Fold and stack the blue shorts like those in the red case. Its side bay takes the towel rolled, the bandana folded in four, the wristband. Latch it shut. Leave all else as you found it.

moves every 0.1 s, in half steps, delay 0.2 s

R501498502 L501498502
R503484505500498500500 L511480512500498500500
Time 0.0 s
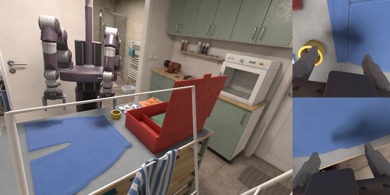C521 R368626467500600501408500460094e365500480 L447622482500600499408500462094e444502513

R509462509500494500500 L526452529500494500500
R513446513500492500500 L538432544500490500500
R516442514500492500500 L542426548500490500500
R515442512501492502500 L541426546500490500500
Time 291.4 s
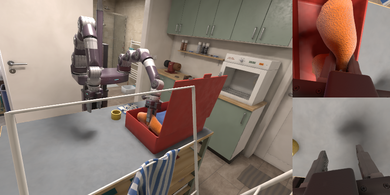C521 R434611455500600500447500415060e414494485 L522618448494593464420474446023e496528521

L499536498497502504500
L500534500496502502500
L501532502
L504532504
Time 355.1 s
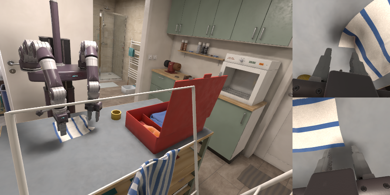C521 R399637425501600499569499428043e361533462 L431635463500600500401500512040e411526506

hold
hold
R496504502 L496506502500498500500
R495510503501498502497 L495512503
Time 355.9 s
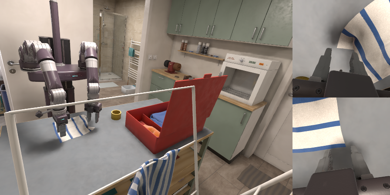C521 R398639425500600500570500428040e361534461 L430638463499600500401499510040e411528505

R495524503502500504500 L496524500499496503500
R496526502 L496526502
R498524501 L497526504501498502500
R499524503500500500500 L497526504500498500500
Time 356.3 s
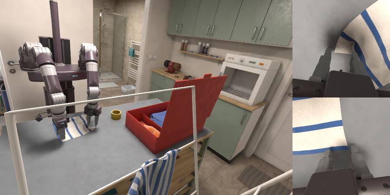C521 R397645425498600502570503428040e361540460 L429644463497600500400497508040e411533504

R499522503 L498524501
R499518503 L499520503
L501510502
R498502501500500500495 L499502503500500500495
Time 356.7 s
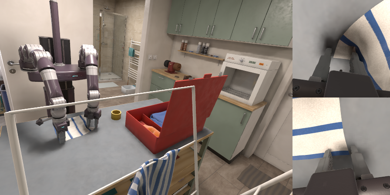C521 R397650425497600502570504428040e361545460 L429650463497600500400497507040e412538503

R497500504 L496500502
R496498504500500500496 L495500503500500500493
R496498504 L494500501
R496498504501500502496 L494500501501500502495
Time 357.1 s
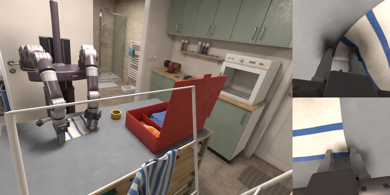C521 R397651425497600502570504428031e362547460 L429651463497600500400497507032e412539503

R496498504 L494500501
R496498504500500500497 L495500503499500503497
R496498504502500499500 L493500504
R496496504503500501496 L493500504501500502496
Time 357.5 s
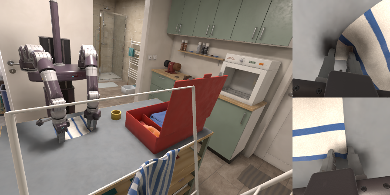C521 R396651426497600503570505429024e362546460 L428651463496600501400496507024e412539503

R496496504 L492500502
R496498504501500502496 L492500502499502503496
R496498504 L492500502500502504500
R496498504501500502496 L495500503500500504496
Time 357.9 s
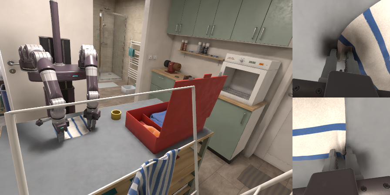C521 R395651427496600504570506429016e361546460 L427651463495600500400495506017e412539503

R496498504504500503500 L494500501500500504500
R496498504504500503494 L492500502500500504493
R496498504501500502494 L492500502501500502493
R496498504500500500495 L495500503500500500495
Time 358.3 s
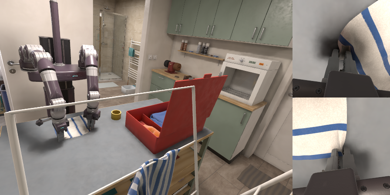C521 R395651427494600506570508429003e361546460 L426651463492600500401492507003e412539503

R497498504
R499496503 L496496502
R499486503 L498486501
R498472501 L498474501
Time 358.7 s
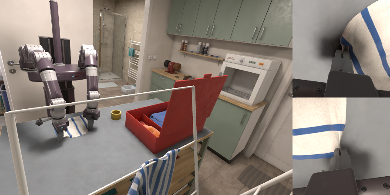C521 R394651428494600506570509429002e361546460 L425651463492600500401492507002e412539503

R498466501 L499468503
R497466504 L499466503
R497468504 L501466502
R499470503 L500470500
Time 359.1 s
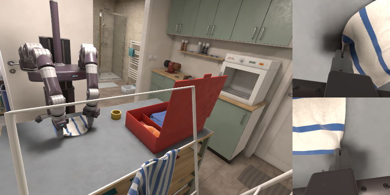C521 R394646428494600506570508429002e361542460 L425646463492600500401492507002e411535503

R499480503 L498480501
hold
R498498501
hold
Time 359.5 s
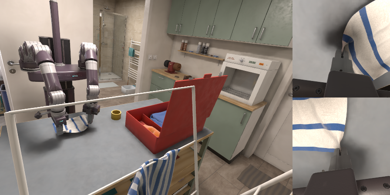C521 R394641428494600506570508429002e361537460 L425641463492600500401492507002e411531504

L501496502
R499490503 L503490501500506500500
R499480503497502499500 L504484500499512498500
R499472503496504497500 L504478500498514496500
R498470505 L504474500500516496500
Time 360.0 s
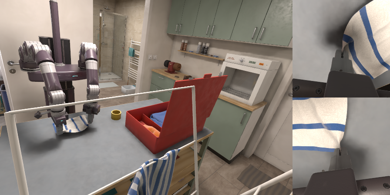C521 R394640428494600506569508429002e360536460 L426640463492600501401492510002e411530504

R497468504496502497500 L506474499500518496500
R499468503496502497500 L508472498498518496500
R499466503496504497500 L508470498498520496500
R499464503496504497500 L508466498500522496500
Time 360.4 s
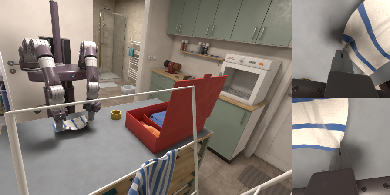C521 R394634428496600503568505427002e360530462 L427635462495600501403495522002e410527505

R498462501496502497500 L510464497499522494500
R500460500497502495500 L508464498499524494500
R500458500496504496500 L509462496497524495500
R498458501496504497500 L509462496498522496500
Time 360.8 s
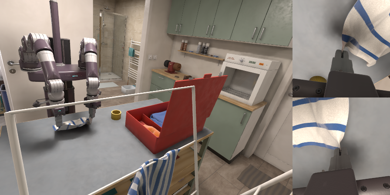C521 R394627428499600501567501425002e358523464 L429628461498600500407498537002e410522507

R500458500496502497500 L511460495497520495500
R502460499496502496500 L511458495497518495500
R504458498496502496500 L510456493496518496500
R502458499496502496500 L510458493496518496500
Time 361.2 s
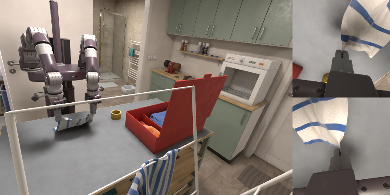C521 R395618428502600498565497424002e356516466 L432620460502600498414503552002e409517508

R504460498496502496500 L510458493495518494500
R503462496494502496500 L510458493496518496500
R503460496494502496500 L510460493496518496500
R503462496496502497500 L510460493497516495500
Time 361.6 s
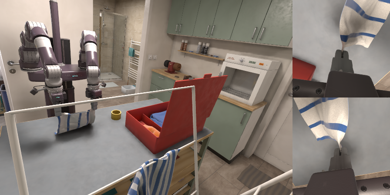C521 R396610427505600494564492423002e353510468 L434611458505600494422508562002e408512511

R504464496496502497500 L508462494497514495500
R504468496496502497500 L507464492496514496500
R503468496496502497500 L507464492496514496500
R503470496496502497500 L506466495496514497500
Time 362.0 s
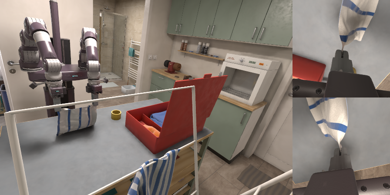C521 R397602426507599491562488423002e351505470 L436603456508599491430512571002e407508513

R503472496496500497500 L506470495498512496500
R503476496496500497500 L506474495498510496500
L504484498
hold
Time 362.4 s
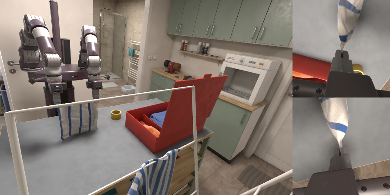C521 R397596424509599488561485423002e350502472 L438596454510599488438515577002e406504515

R499498503
hold
hold
hold
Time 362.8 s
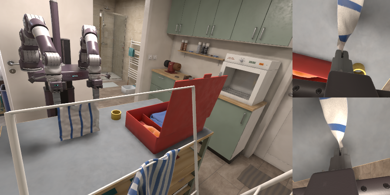C521 R398595424509599488561485422002e349501472 L438595454510599488439515578002e406504516

hold
hold
hold
hold
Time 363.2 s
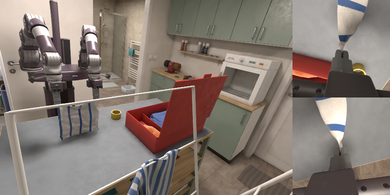C521 R398595424509599488561485422002e349501472 L438595454510599488439515578002e406504516

hold
hold
hold
hold
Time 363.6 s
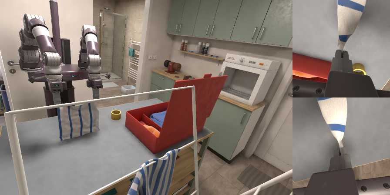C521 R398595424509599488561485422002e349501472 L438595454510599488439515578002e406504516

hold
hold
R498506501 L497506504
R497514504 L497516504
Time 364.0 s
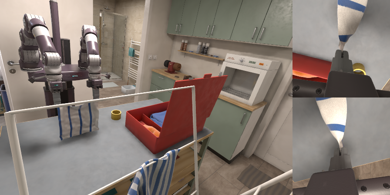C521 R398595424509599488561485422002e349501472 L438595454510599488439515578002e406504516

R497518504502500499500 L496520504501500502500
R496518506503500501500 L496520504
R495518507 L495518507501500502500
R492518511501500502500 L492518511503500501500
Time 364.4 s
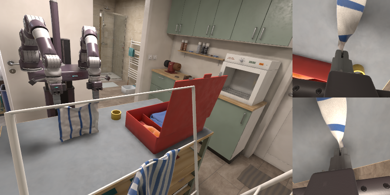C521 R397598424509599489561485422002e350502472 L437599454509599489439515578002e407505515

R488516515503500501500 L488516517504500503500
R485516519504500503500 L485516519
R482516522504500503500 L484516522504502503500
R482518522504500503500 L482516522504502503500
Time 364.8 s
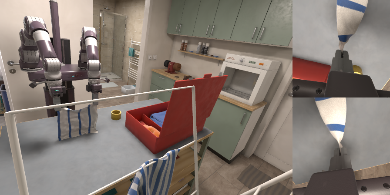C521 R396603427508599490561487422002e350504471 L436603457508599490438512578002e407506514

R482518522504500503500 L482516522504500503500
R482520522504500503500 L480518523504500503500
R480520523504500503500 L480520523504500503500
R482518522504500503500 L480520523504500503500
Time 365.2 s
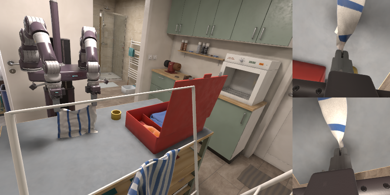C521 R392607431506600493562491422002e350504472 L432607461506600493439509578002e406506515

R481518525504500504500 L481520525504500504500
R481520525 L479520526504500504500
R481522525504500503500 L481520525504500503500
R479522526504500504500 L480520523504500503500
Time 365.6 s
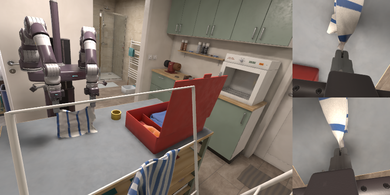C521 R388611436503600496562495422002e351504472 L429612466503600496438505579002e406506515

R479520524504500504500 L480520523504500504500
R480520523504500503500 L481522525504500504500
R483520524504500503500 L481522525504500503500
R481522525504500504500 L481520525504500503500
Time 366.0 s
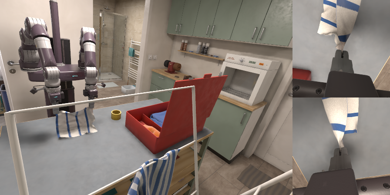C521 R384616441501600499562499422002e351505472 L425616471501600499438501579002e405507514

R482520522 L482520522504500503500
R482520522504500503500 L482518522504500504500
R482518522504500503500 L482518522504500504500
R483518520504500503500 L484518522504500503500
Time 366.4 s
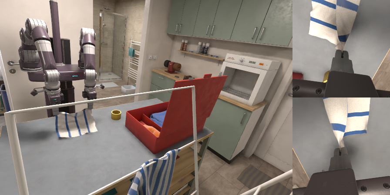C521 R381621446499600501562502422002e352506472 L421621475499600502438498579002e405508514

R485518519504500503500 L485518519504500503500
R485518519504502504500 L485516519504500503500
R485516519 L485516519504500503500
R487514518504500503500 L487514518504500503500
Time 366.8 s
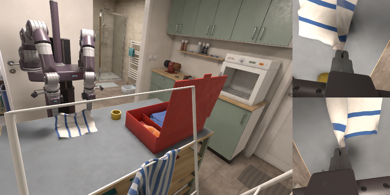C521 R377626450496600504562506422002e352508472 L418626480496600505438494579002e405510513

R488512515 L488514515
R489512514503500501500 L489512514501500502500
R489512514503500501500 L489510514502500504500
R490510512504500503500 L490510512
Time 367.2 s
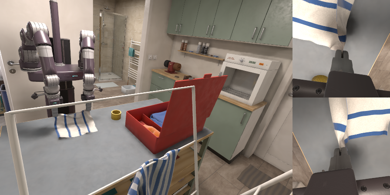C521 R375629453495600507561509422002e353510471 L415629483495600507438491578002e405512512

R495504507 L493506508503500501500
R497500504
hold
hold
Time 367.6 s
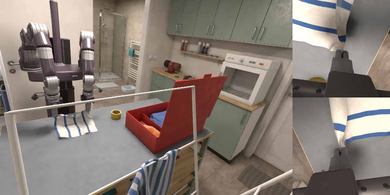C521 R374631455493599509561511422002e354511471 L414631485493599508439489578002e405513511

hold
R504498496 L506498495
R510500488501500502500 L511500486
R514502484 L515500481501502502500
R515502481503502501500 L516500478501502502500
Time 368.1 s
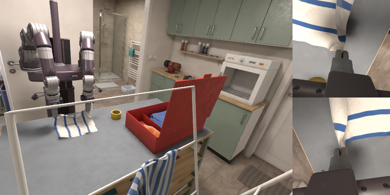C521 R374631454493599509561511422002e354511471 L414631484493599509439489578002e405513511

R515502481503502501500 L518502478503500501500
R517504480501502502500 L520504477503500501500
R519508479 L520504477501502502500
R521508478500502500500 L520506477
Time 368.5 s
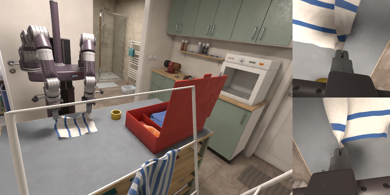C521 R377632450492599511561513421002e355515469 L418632479492599510439487578002e407517509

R521512478 L521508474500502500500
R520516477500504500500 L520512472500502500500
R520518477500504500500 L520516472500504500500
R520520477499504498500 L521520474
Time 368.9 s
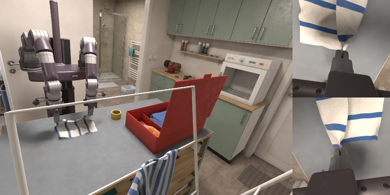C521 R381634445491599511559514421002e357520466 L422633474492599511440486579002e409522507

R519524479 L520524477499504498500
R515524481 L518526478
R512524485 L517526480497502499500
R511522486499502498500 L513526482
